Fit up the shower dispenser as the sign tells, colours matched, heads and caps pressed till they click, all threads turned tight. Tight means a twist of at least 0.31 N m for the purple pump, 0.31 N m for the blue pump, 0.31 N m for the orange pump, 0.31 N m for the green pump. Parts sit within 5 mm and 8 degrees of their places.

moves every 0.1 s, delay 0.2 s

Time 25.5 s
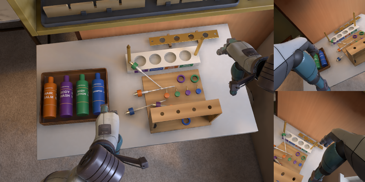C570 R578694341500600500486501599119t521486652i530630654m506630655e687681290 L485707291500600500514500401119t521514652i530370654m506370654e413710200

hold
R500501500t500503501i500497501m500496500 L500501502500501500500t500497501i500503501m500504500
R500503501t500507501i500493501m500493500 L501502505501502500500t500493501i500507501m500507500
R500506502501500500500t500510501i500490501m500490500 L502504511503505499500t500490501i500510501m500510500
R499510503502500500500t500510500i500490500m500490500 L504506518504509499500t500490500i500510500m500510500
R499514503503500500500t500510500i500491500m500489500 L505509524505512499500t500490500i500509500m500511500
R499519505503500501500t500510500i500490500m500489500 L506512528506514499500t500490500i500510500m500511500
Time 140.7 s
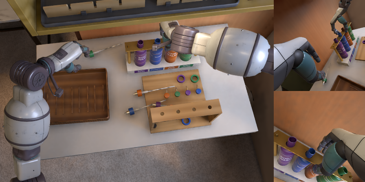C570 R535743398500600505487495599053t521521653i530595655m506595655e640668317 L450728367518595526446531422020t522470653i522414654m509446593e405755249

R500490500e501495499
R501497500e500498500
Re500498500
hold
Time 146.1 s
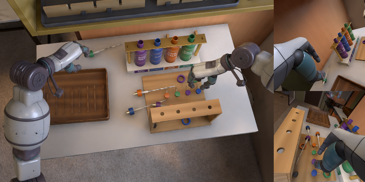C570 R571765351496598480401499514013t522534653i523582655m509555593e677683286 L450728367518595526446531422020t522470653i522414654m509446593e405755248

R518530478496482500500e497513502
R514522484497486500500
R509514490498491500500
R504506495498496500500
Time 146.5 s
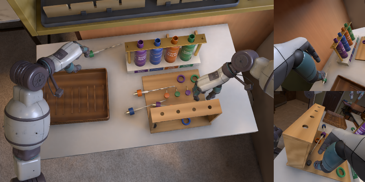C570 R578776342500597476401497490015t521533653i523583655m509555593e676688286 L450728367518595526446531422020t522470653i522414654m509446593e405755249

R501503497499498499500
hold
hold
hold
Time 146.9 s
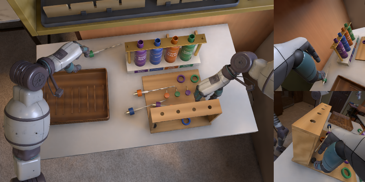C570 R579778341501597474401497486015t521533653i523583655m509555593e675689286 L450728367518595526446531422020t522470653i522414654m509446593e405755249

R500506499
R499512497
R499518495
R499519495
R500518495
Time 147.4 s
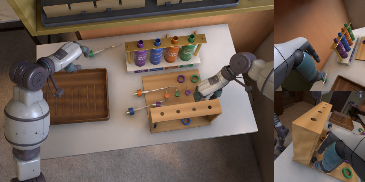C570 R579781340501597474401498486015t521533653i523583655m509555593e675691286 L450728367518595526446531422020t522470653i522414654m509446593e405755249

R500513497e499503500
R500507498e499499501
hold
hold
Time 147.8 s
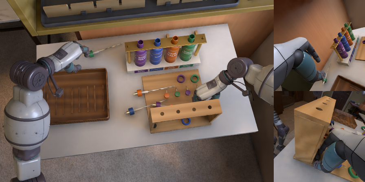C570 R579787338501597474401498486015t521533653i523583655m509555593e674693287 L450728367518595526446531422020t522470653i522414654m509446593e405755248

hold
hold
Rt500505500i500497500
Rt500506500i501496500
Rt500501499i501496500
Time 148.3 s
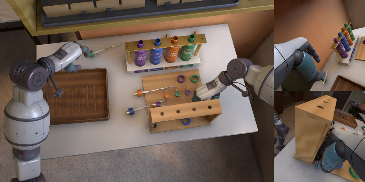C570 R579788338501597474401498486015t521533653i523582655m509555593e674692287 L450728367518595526446531422020t522470653i522414654m509446593e405755248

Rt500500499i501496500
Ri500496500
Ri500496500
Ri500496500
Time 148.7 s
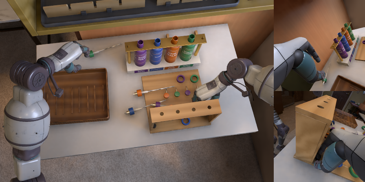C570 R579788338501597474401498486011t521534653i524577655m509555593e674692287 L450728367518595526446531422020t522470653i522414654m509446593e405755248

Ri500496500
Ri501496500
Ri501495500
Ri501495500
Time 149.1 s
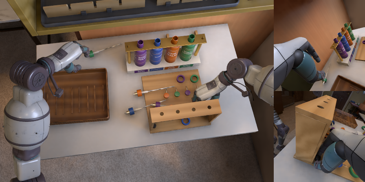C570 R579788338501597474401498486009t521534653i524572655m509555593e674692287 L450728367518595526446531422020t522470653i522414654m509446593e405755248

Rt500505500i500497499
Rt501514497i501490496m500500497
Rt502521494i503484493m500499496
Rt502516496i502488495m500500496
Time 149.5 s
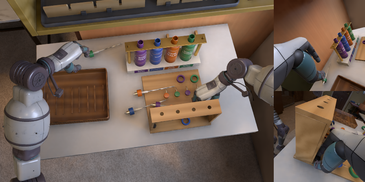C570 R579788338501597474401498486006t521535653i524569655m509555592e674692287 L450728367518595526446531422020t522470653i522414654m509446593e405755248

Rt501509498i501494498m500500496
Rm500500496
Rm500500496
Rm500500496
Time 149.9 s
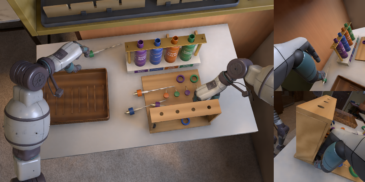C570 R579788338501597474401498486005t521536653i525570654m509554587e674692287 L450728367518595526446531422020t522470653i522414654m509446593e405755248

hold
Rt502508498m500500496
R500499500
R500493502
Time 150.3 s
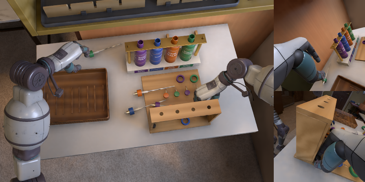C570 R579788338501597474401498486005t521536653i525570655m509555582e674692287 L450728367518595526446531422020t522470653i522414654m509446593e405755248

R500484505500501500500m500501498
R500471514500505500500
R500461523500509500500
R500457533500514500500e503483500
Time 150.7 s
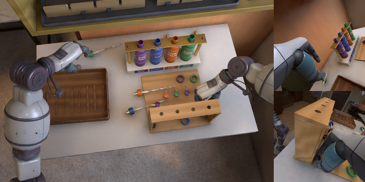C570 R579784340501597474401498487006t521536653i525570655m509555579e675692286 L450728367518595526446531422020t522470653i522414654m509446593e405755248

R500458538500518500500e502482501
R500460541500520500500e501484501
R499460541500521501500e500486502
R498461542500521501500t502510498i501490497e498486504
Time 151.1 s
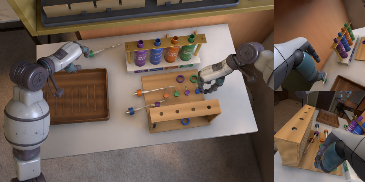C570 R578767353496597474400498508006t521536653i525570655m509556579e676686287 L450728367518595526446531422020t522470653i522414654m509446593e405755249

R498463543500521500500t502513497i502488496e496486506
R497463545501520500500t502515496i502486495e494485508
R496466545501520500500t503517495i503484494e492485510
R496470546501520500500t503519495i503483493e490486512
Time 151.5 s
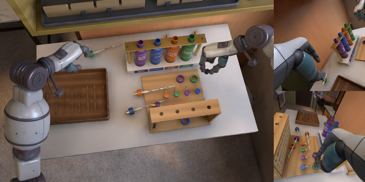C570 R577749373487596477408498539005t521537653i524570655m509556579e674678289 L450727367517595526446531422020t522470653i522414654m509446593e405755248

R496474548501521500500t503519494i503482492e488486514
R498483549501520499500e486489515
R499490548501519499500i503482493e483492518
R500495538501515500500e487494513
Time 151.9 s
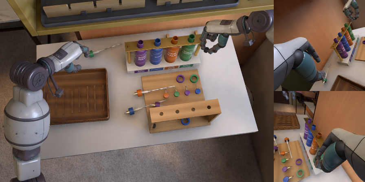C570 R576739392482596481423498564005t521537653i525569654m509556579e669673295 L450728367517595526446531422020t522470653i522414654m509446593e405755249

R501500525501510500500
R501501512
R501500505501502499500t504515496i503484494
Rt503509498i502490497
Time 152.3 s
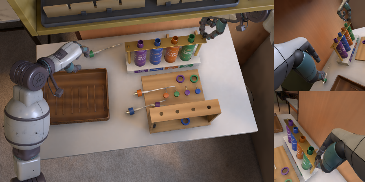C570 R575737404479596484433498574004t521538652i524570654m509556579e665672299 L450728367518595526446531422020t522470653i522414654m509446593e405755249

Rt502507499i501493498
hold
hold
R499505501500500499500
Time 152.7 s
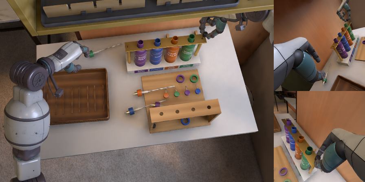C570 R576737404480597485434498575006t522537653i524570655m509556579e665671299 L450728367518595526446531422020t522470653i522414654m509446593e405755249

R498509502499500498500
R498512501
R499511501499500499500
R499511500
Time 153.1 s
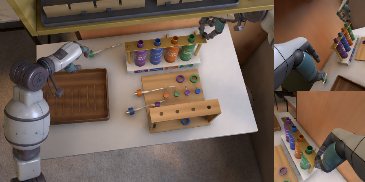C570 R575739405481597484434500575006t522537653i524570655m509556579e664672300 L450728367518595526446531422020t522470653i522414654m509446593e405755249

R500509500
R500506500
R500502500
hold
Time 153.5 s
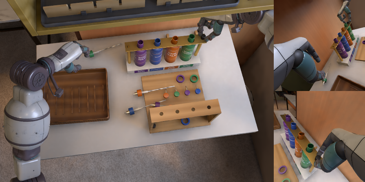C570 R575744405481597483434500575006t522537653i524570655m509556579e663674301 L450728367518595526446531422020t522470653i522414654m509446593e405755249

hold
Rt501504499i501496499
Rt500499500i500499500
Ri500501500
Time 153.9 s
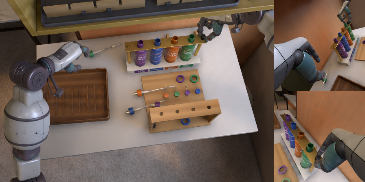C570 R575744405482597483434500575006t522537653i524571655m509556579e663674301 L450728367518595526446531422020t522470653i522414654m509446593e405755249

hold
Rt500499500i500501500
Ri499501500
Rt500495500i499506500m500500501
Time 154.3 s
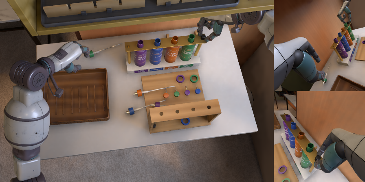C570 R575744405482597483434500575008t521535653i524572655m509556579e663674301 L450728367518595526446531422020t522470653i522414654m509446593e405755249

Rt500494500i498512499m500500502
Rt500496500i498513499m500499508
Rt501500500m500499506
Rt500502500i500501501m500499509
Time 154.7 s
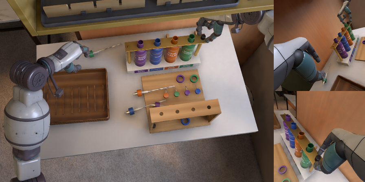C570 R575744405482597483434500575017t521530653i523580654m509555580e663674301 L450728367518595526446531422020t522470653i522414654m509446593e405755249

Rt500503500i500498501m500500507
Rt500503500
Ri500498500
Rm500500501
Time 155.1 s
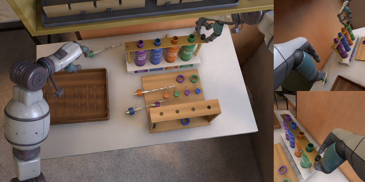C570 R575744405482597483434500575015t522533653i523583655m509554592e663674301 L450728367518595526446531422020t522470653i522414654m509446593e405755249

hold
R500497500
R500493500
R500489500500500499500
R500486499501500499500e500488500
R500487499502500498500e501490499
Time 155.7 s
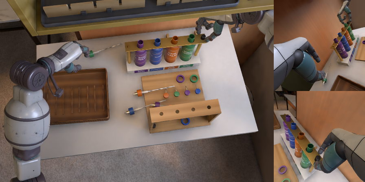C570 R575743405482597483434500575015t522533653i523583655m509554592e663673301 L450728367518595526446531422020t522470653i522414654m509446593e405755249

R501492498502500498500e502493498
R501498498501500498500
R501499499501500499500
hold
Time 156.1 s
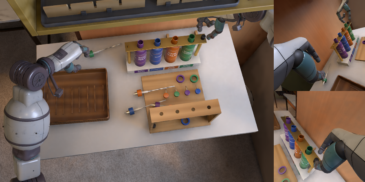C570 R575738404484598485434501575015t522533653i523583655m509554592e664670300 L450728366518595526446531422020t522470653i522414654m509446593e405755248

hold
hold
Rt500503500i501496500
Rt500505500i501494500
Ri501494500
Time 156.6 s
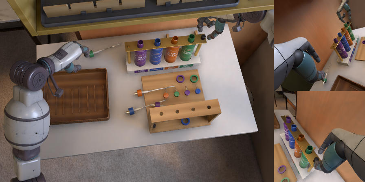C570 R576738404485598486434500575015t522533653i523583655m509554592e664669300 L450728367518595526446531422020t522470653i522414654m509446593e405755248

Rt499504500i500494500
Rt499504500i500495500
Rt500504500i501494500
Rt500505500i501494500
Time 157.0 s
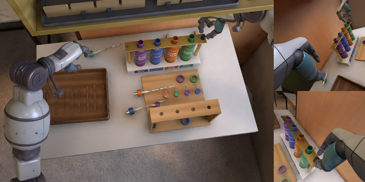C570 R576738404485598486434500575004t521539653i524574655m509554592e664669300 L450728367518595526446531422020t522470653i522414654m509446593e405755248

Rt500505500i501494500
Rt500505500i501494500
Rt500505500i500496500
Rt500505500
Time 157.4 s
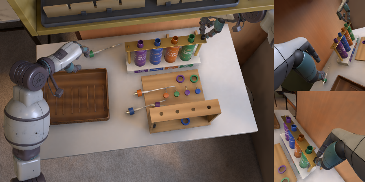C570 R576738404485598486434500575000t521545653i525568655m509554592e664669300 L450728367518595526446531422020t522470653i522414654m509446593e405755248

Rt500505500
Rt500508497i501492497m500500499
Rt500503499i500498499m500500496
Rt500501499i500501500m500500498
